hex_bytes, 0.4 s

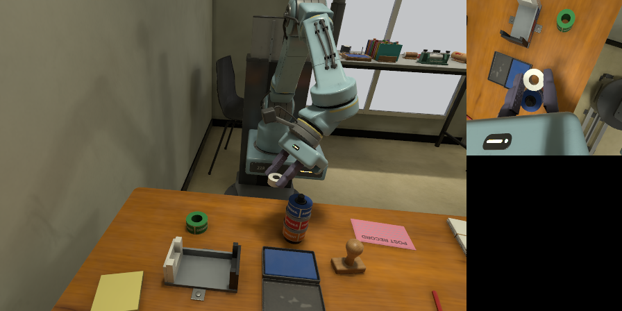R 96 305 478, -59 76 -27, -42 -1 91, 31. Camera 465, 2 49 87, 100 -5 0

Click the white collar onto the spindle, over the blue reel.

7DD7D97D3800800800C5A
